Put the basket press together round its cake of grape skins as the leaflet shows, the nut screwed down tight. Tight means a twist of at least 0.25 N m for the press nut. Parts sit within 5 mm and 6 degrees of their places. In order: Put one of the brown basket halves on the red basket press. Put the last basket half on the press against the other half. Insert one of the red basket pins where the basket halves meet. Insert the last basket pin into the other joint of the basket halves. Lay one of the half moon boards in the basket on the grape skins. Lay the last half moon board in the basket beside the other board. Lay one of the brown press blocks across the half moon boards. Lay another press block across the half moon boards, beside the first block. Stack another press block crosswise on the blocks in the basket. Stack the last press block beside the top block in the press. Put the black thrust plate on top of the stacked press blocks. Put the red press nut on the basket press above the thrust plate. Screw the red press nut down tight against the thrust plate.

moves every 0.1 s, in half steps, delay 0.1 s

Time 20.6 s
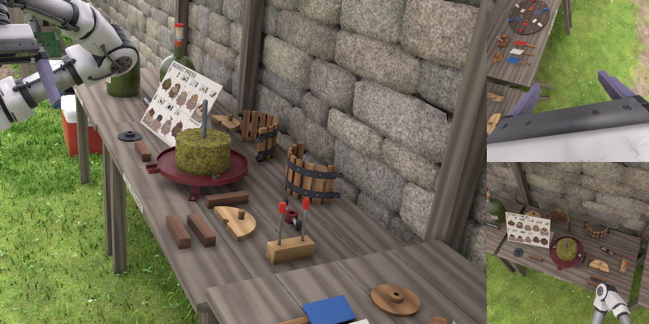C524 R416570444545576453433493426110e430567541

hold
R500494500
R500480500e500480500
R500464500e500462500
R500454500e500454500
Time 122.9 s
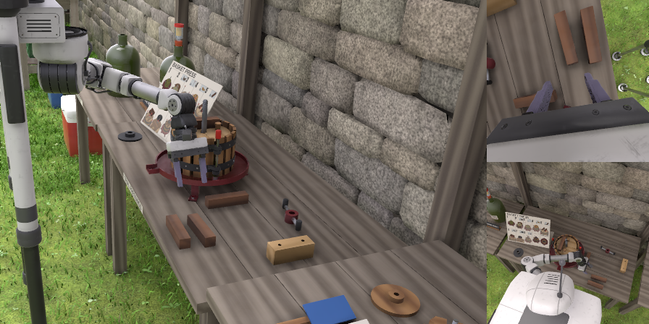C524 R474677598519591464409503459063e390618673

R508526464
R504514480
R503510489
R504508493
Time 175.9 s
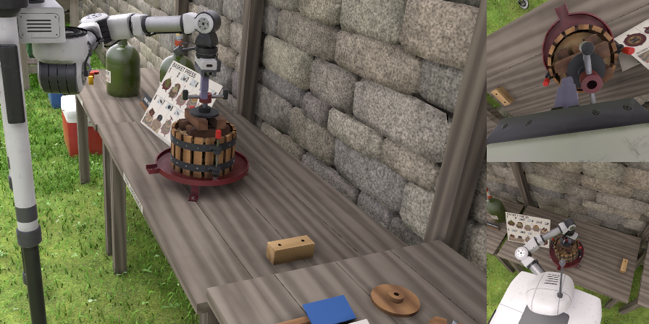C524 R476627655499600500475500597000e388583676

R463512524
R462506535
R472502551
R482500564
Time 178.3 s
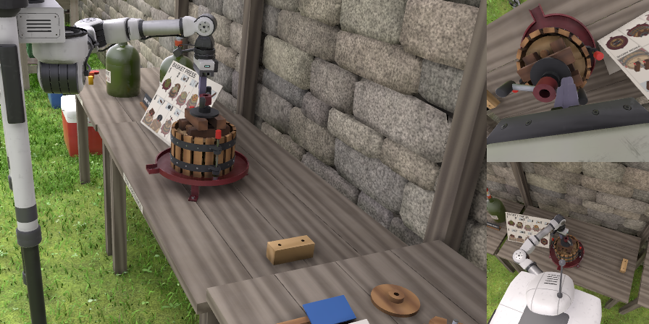C524 R479631677499600500475500597000e392585676

R556502437
R527502418
R489500416e498504501
R454500426e466506504
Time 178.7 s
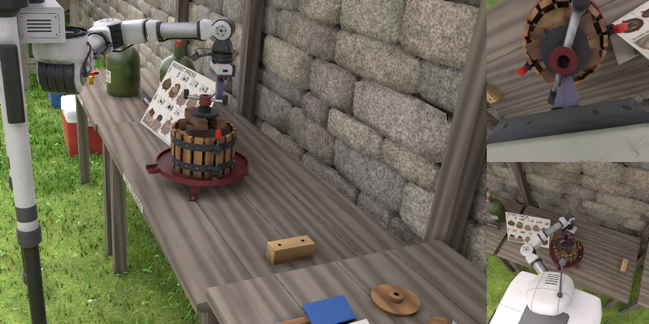C524 R489632663499600500475499597000e399585675

R428502455e439510506
R414502487
R420502525
R434502558
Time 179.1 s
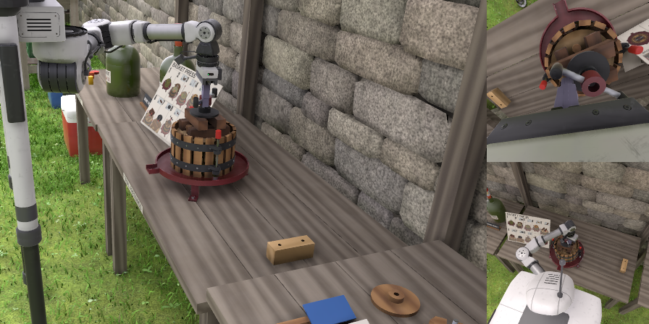C524 R473632656499600500475500597000e384586676

R468502579
R500502588
R537502574
R567502555
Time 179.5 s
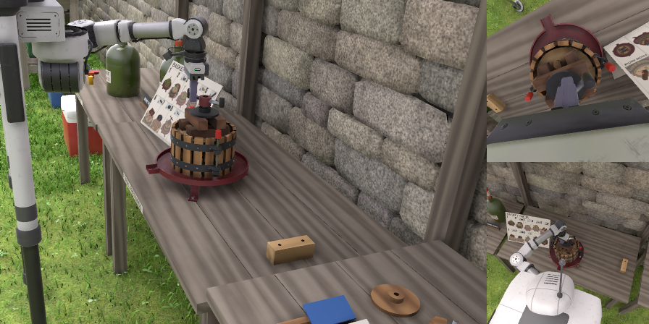C524 R469632672499600500475500597000e381587676

R584502520
R586502486
R568502450
R544500426
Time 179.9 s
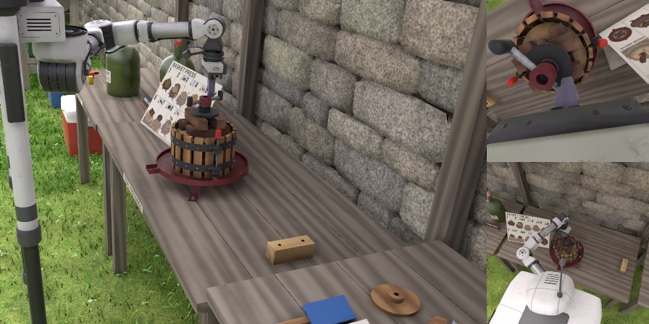C524 R485633674499600500475500597000e397586676

R505500415
R471500419
R440502441
R419502468
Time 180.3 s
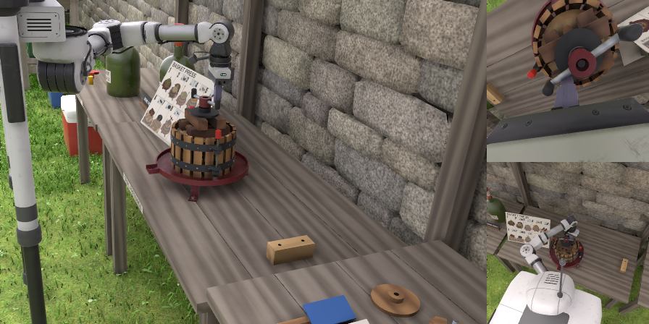C524 R485633657499600501475499597000e395586676

R414502507
R424502540
R452502569
R484502584e472510498
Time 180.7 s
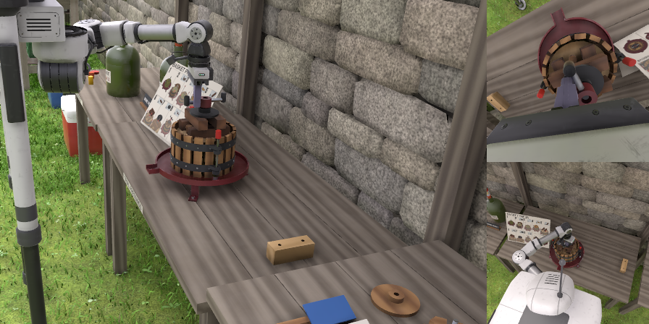C524 R468633660500600500475500597000e379587675

R521502583e515506502
R552502568e549500504
R576500537e572496503
R585500505
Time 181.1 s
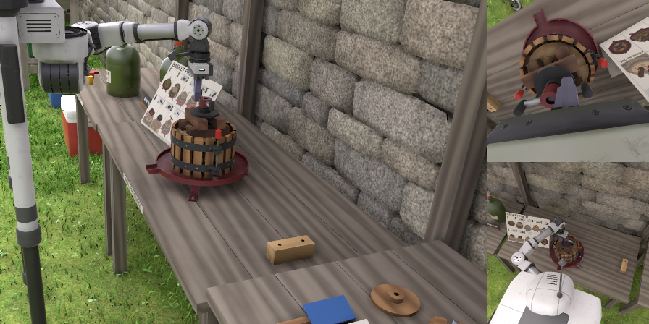C524 R474634676499600499475500597000e387588676

R575502473
R554502450
R530502447
R516500455
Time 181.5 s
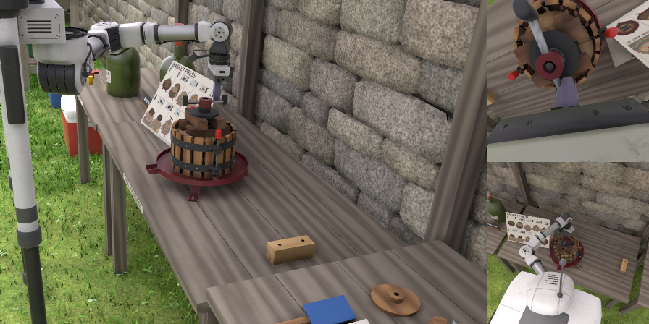C524 R488634670499600500475500597000e399587675

R504500474
hold
hold
hold
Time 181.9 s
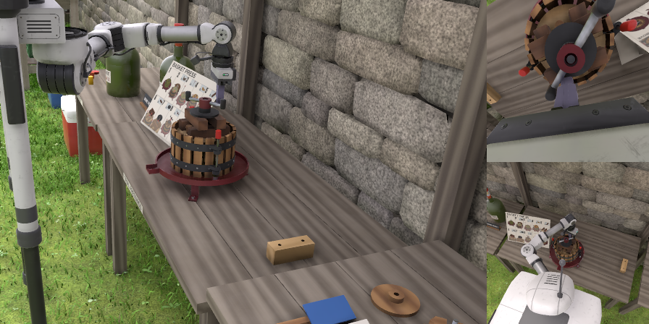C524 R489634665499600500475500597000e400587675

R499500498
R500500494
R499500490
R498500488
R496500489
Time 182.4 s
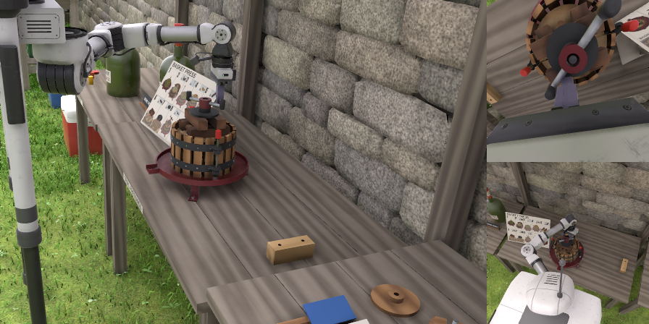C524 R489634664499600500475500597000e400587675

R496500489
R496500489
R496500487
R495500485
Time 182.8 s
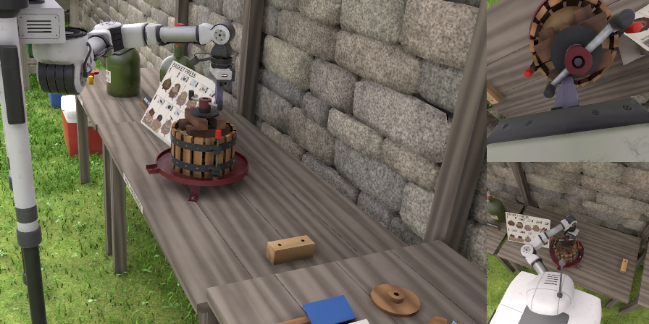C524 R488634662499600500475499597000e399587675

R495500483
R494500481
R492500480
R489500478
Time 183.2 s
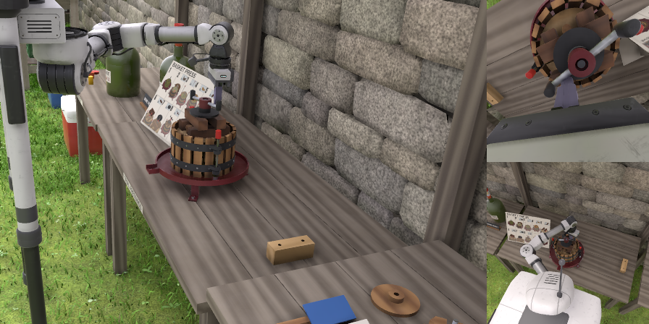C524 R487634661500600501475499597000e399587675

R500498500500500500500
hold
hold
hold
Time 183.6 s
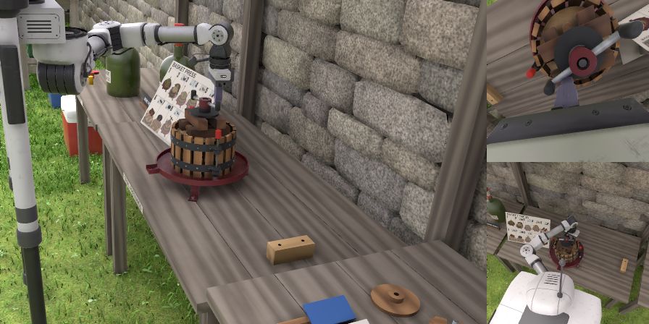C524 R488634661500600502475498597000e399586675

hold
hold
R501488504
R502474508500500500500
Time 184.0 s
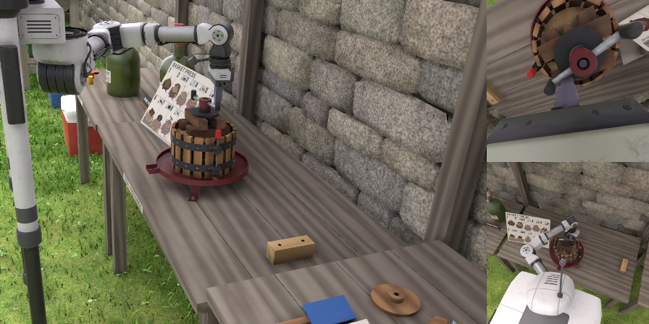C524 R488633661500600502475499597000e399586675

R503452510503500497500
R502438508505500494540
R496430499507500489540
R487426491509500487540
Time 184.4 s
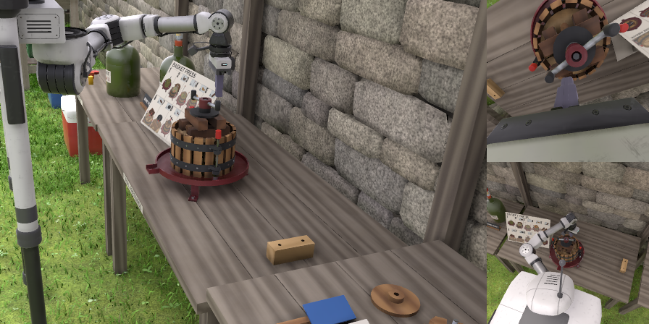C524 R488621662505600505475497597000e397580675

R473424479512500484540
R456426467513500481540
R443440457513500481540
R435454451512500484540
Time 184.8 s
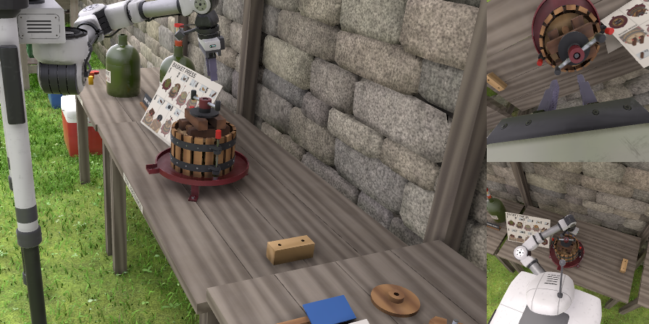C524 R480606655518597514474491596051e386573674

R440470456507500489540
R453478464505500494540
R470486476501500498530
R481492485
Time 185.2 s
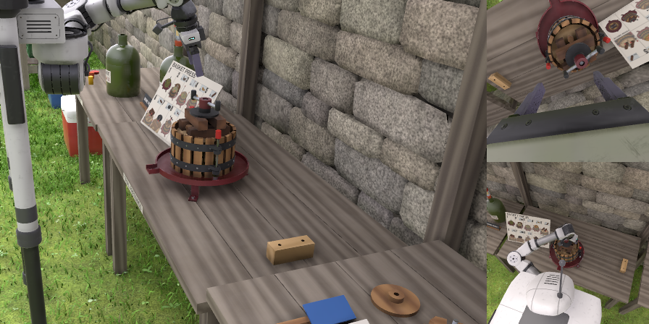C524 R469600648523596518473488596109e377571673

R491498492
hold
R500500500
hold
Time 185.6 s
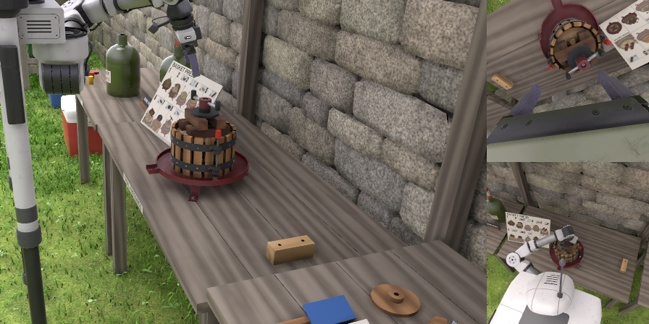C524 R468600647523596518473489596110e376571672

hold
hold
hold
hold
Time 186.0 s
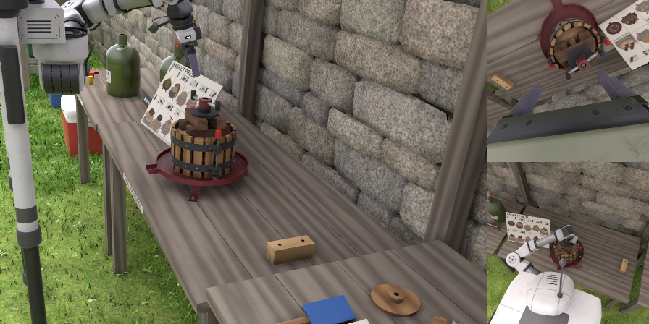C524 R468600647523596518473489596110e376571672

hold
hold
hold
hold
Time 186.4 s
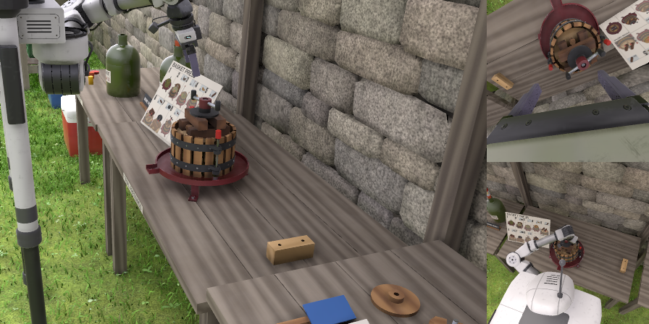C524 R468600647523596518473489596110e376571672

done
